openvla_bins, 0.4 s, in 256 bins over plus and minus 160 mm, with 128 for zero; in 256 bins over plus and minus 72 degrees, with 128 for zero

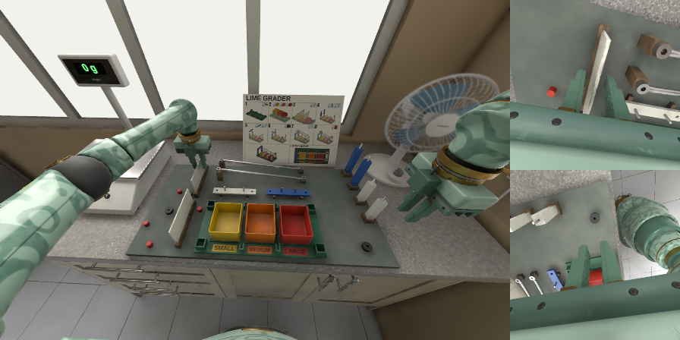R 332 90 366, 0 72 69, -4 69 -72, 16. L -213 -19 655, 0 72 70, 100 3 -3, 26. Base. Camera 532, 0 -72 -69

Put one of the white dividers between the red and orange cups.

128 128 128 128 128 128 37 128 128 129 128 128 128 0 128 128 128
